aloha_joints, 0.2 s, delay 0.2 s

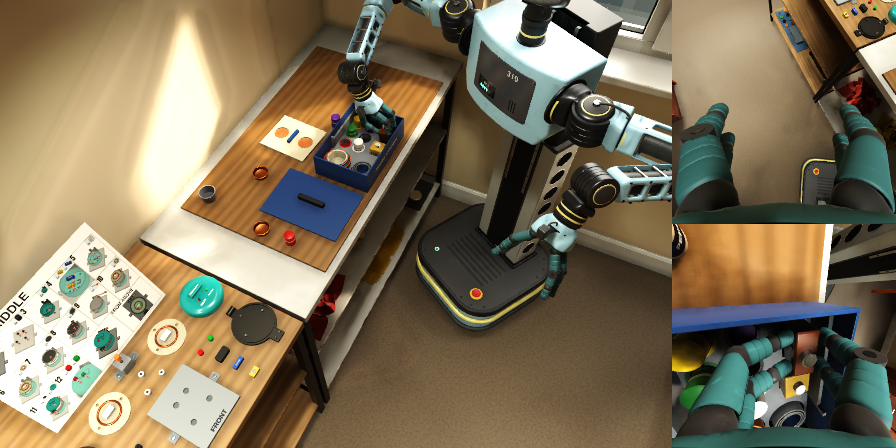R joints 75 90 -102 123 -83 71 87, 285 -306 65, -24 28 -93, -46 81 36, 22, tips 19 3 125, 19 41 131, -19 40 131, -19 2 125. L joints 84 114 -68 136 -94 67 -60, 403 417 312, 61 5 -79, 9 -100 0, 112, tips 19 66 131, 19 -66 131, -19 -66 131, -19 66 131. Torso joints 718. Base. Camera 967 734 1316, -24 -52 -82, -85 51 -7
[1.471, 1.998, -1.179, 2.371, -1.642, 1.166, -1.040, 1.00, 0.019, 0.066, 0.131, 0.019, -0.066, 0.131, -0.019, -0.066, 0.131, -0.019, 0.066, 0.131, 1.306, 1.568, -1.779, 2.146, -1.442, 1.234, 1.525, 0.19, 0.019, 0.003, 0.125, 0.019, 0.041, 0.131, -0.019, 0.040, 0.131, -0.019, 0.002, 0.125, 0.718, 0.000, 0.000, 0.000]

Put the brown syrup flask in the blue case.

[1.471, 1.998, -1.179, 2.371, -1.642, 1.165, -1.040, 1.00, 0.019, 0.066, 0.131, 0.019, -0.066, 0.131, -0.019, -0.066, 0.131, -0.019, 0.066, 0.131, 1.298, 1.554, -1.783, 2.133, -1.446, 1.226, 1.517, 0.06, 0.019, 0.009, 0.122, 0.019, 0.033, 0.131, -0.019, 0.033, 0.131, -0.019, 0.006, 0.122, 0.718, 0.000, 0.000, 0.000]
